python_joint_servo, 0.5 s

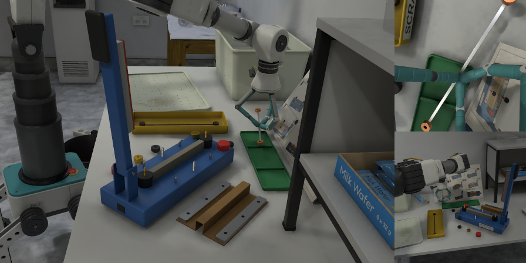R joints 78 65 -98 75 89 -67 46, 566 -576 712, 0 0 -100, 82 -58 0, 1, tips 0 -8 168, 5 4 167, -6 4 167. Torso joints 313. Base. Camera -184 -1440 1282, 46 76 -45, 87 -50 4
arm.servo_j([1.366, 1.136, -1.708, 1.316, 1.551, -1.169, 0.810])
arm.gripper.move(0.001)
arm.move_thumb(0.000, -0.008, 0.168)
arm.move_index(0.005, 0.004, 0.167)
arm.move_middle(-0.006, 0.004, 0.167)
torso.move(0.313)
base.move(0.000, 0.000, 0.000)

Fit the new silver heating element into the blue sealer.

arm.servo_j([1.433, 1.274, -1.664, 1.464, 1.572, -1.289, 0.883])
arm.gripper.move(0.000)
arm.move_thumb(0.000, -0.005, 0.166)
arm.move_index(0.003, 0.002, 0.165)
arm.move_middle(-0.003, 0.002, 0.166)
